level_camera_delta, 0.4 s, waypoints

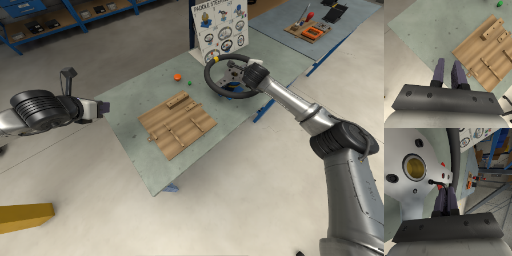R 282 427 544, 24 48 85, 11 -88 47, 4. L -330 384 284, 14 76 63, 98 0 -21, 19. Base. Head 0 63. Camera 567, 0 89 45, 100 0 0

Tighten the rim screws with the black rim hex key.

R501499503500489500496 L500500500 B500500500
